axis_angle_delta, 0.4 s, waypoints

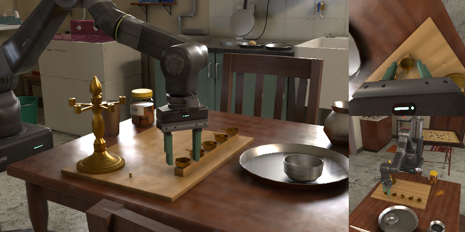R 745 17 803, 0 0 -100, -59 -81 0, 55. Base. Camera 1293 -809 1181, -55 79 -27, 83 56 -2

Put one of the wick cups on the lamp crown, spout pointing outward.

position: 0.0 0.0 -0.6
base: 0.0 0.0 0.0
